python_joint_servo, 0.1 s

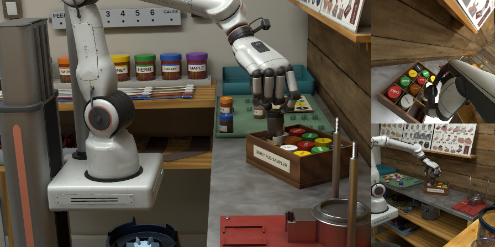R joints 15 -16 120 -44 53 40, 511 -187 144, 7 -1 -100, 60 -80 5, 19, tips 24 39 156, 25 94 157, 9 64 90, -14 61 80, -31 60 73. Torso joints 368. Base. Camera 410 -1591 509, -8 96 -26, 100 7 -4
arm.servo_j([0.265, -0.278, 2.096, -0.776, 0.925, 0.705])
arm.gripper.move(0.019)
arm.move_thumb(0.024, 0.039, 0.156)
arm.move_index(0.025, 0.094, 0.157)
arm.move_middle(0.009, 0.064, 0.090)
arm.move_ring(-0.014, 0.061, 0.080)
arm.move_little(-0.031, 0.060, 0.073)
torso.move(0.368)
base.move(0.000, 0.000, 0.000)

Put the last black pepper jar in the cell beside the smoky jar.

arm.servo_j([0.274, -0.271, 2.101, -0.791, 0.906, 0.726])
arm.gripper.move(0.004)
arm.move_thumb(0.026, 0.061, 0.146)
arm.move_index(0.028, 0.073, 0.147)
arm.move_ring(-0.015, 0.061, 0.080)
